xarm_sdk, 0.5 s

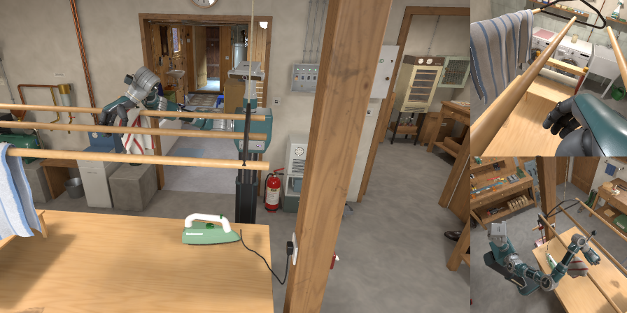R 583 -470 600, 41 0 -91, 1 -100 0, 38, tips 15 20 124, 21 73 125, 4 73 125, -12 74 122, -28 76 109. Camera 1446 16 939, -90 -6 -42, -8 100 2
arm.set_servo_cartesian([582.6, -469.9, 599.9, -179.9, -24.0, 0.5])
arm.set_gripper_position(337)
arm.move_thumb(15.0, 20.0, 124.3)
arm.move_index(20.9, 73.2, 125.5)
arm.move_middle(3.8, 73.0, 125.4)
arm.move_ring(-12.1, 73.7, 122.1)
arm.move_little(-27.7, 75.7, 108.9)

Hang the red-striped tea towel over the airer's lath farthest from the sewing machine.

arm.set_servo_cartesian([575.3, -469.9, 664.2, -180.0, -33.0, 0.5])
arm.move_thumb(14.9, 20.2, 124.3)
arm.move_index(20.8, 73.5, 125.3)
arm.move_middle(3.7, 73.2, 125.4)
arm.move_ring(-12.1, 73.9, 122.1)
arm.move_little(-27.6, 75.9, 108.8)
